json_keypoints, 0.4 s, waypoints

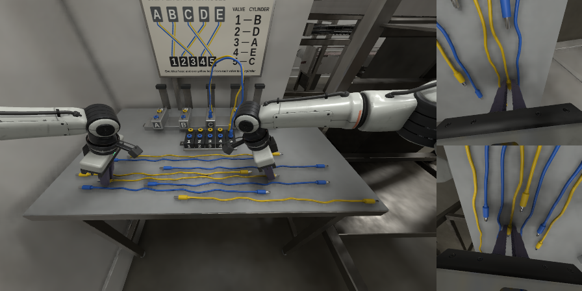R 461 -184 17, 0 -43 -90, 100 2 -1, 12. L 440 382 17, -2 42 -91, -100 -2 1, 12. Base. Head 0 43. Camera 153 0 442, 73 0 -68, 0 -100 0
{"right": {"points": [460.6, -132.7, 125.2, 444.9, -184.1, 16.6, 477.3, -183.4, 16.5]}, "left": {"points": [442.0, 331.6, 125.8, 423.9, 381.9, 17.1, 456.4, 382.6, 16.9]}, "base": [0.0, 0.0, 0.000], "head": [0.000, 0.749]}

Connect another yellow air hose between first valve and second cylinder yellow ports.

{"right": {"points": [470.1, -153.3, 196.2, 460.6, -162.7, 76.2, 487.3, -167.5, 77.5]}, "left": {"points": [475.4, 372.4, 197.7, 462.9, 381.5, 77.9, 490.2, 384.9, 78.5]}, "base": [0.1, 0.0, 0.000]}
